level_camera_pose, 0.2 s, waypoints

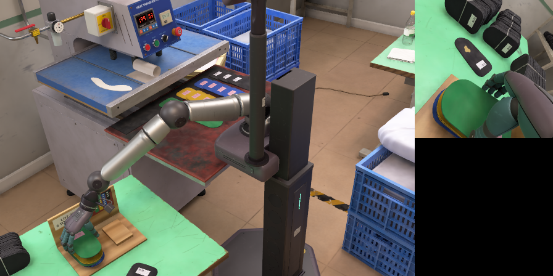R -502 1225 1112, -3 100 -2, -72 -3 -69, 88, tips 15 -12 123, 21 90 125, 4 92 125, -13 91 121, -27 82 111. Base. Camera 1296, -3 58 82, 100 5 0
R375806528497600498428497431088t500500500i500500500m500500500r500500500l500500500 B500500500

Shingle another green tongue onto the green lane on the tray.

R375791527497600498428497431073t500507502i500496500m500497500l499503498
